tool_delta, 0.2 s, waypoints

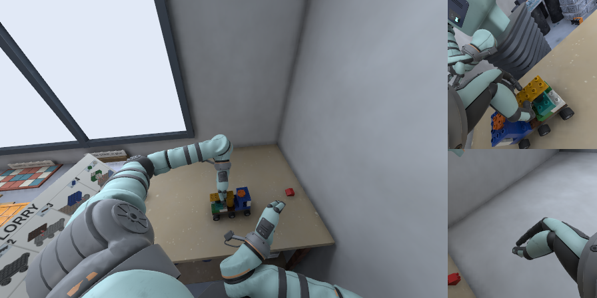R 142 423 240, 63 43 65, 30 -91 31, 0, tips 13 31 105, 14 47 106, 5 36 62. L -37 521 346, -5 100 -2, -13 2 99, 16, tips 14 -20 90, 14 -59 92, 5 -37 55. Base. Head 40 35. Camera 622, -3 63 78, 100 5 0

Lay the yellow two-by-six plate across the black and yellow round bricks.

R500500500t500499500i500500500m500500500 L500501501500500500485t500498500i500504499m500499499 B500500500
